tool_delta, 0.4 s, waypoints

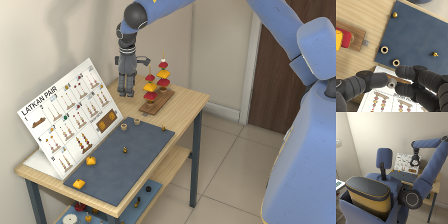R -148 999 1462, -1 100 -1, -16 -1 -99, 10, tips 0 -17 158, 15 14 159, -15 16 160. Base. Camera 1945, 0 60 80, 100 -1 0

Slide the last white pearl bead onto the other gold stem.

R551374424501501531498t500501500i500500500m500498499 B500500500
